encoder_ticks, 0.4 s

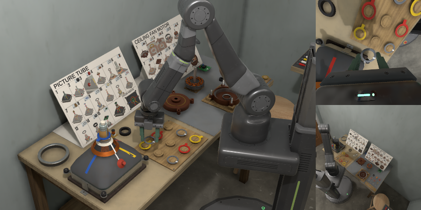R joints -22 41 108 0 31 108, 445 88 104, 0 0 -100, -100 -8 0, 47. Torso joints 493. Base. Camera 152 1361 1198, 16 -80 -58, -98 -20 0
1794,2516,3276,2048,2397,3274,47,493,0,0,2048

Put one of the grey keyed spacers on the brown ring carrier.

1765,2428,3118,2048,2645,3291,37,493,0,0,2048
